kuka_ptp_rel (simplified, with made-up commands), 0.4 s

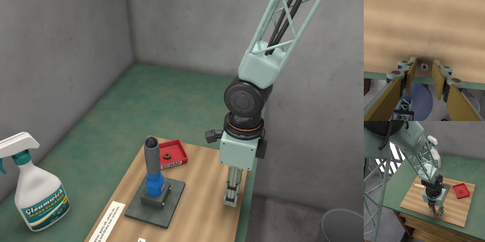R joints 9 34 131 0 16 -9, 591 -89 52, 0 0 -100, -1 -100 0, 34. Torso joints 148. Camera 555 454 727, 25 -74 -62, -95 -32 0

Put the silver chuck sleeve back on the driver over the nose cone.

PTP_REL {A1 -0.07, A2 0.21, A3 0.08, A4 -0.02, A5 -0.30, A6 0.09}
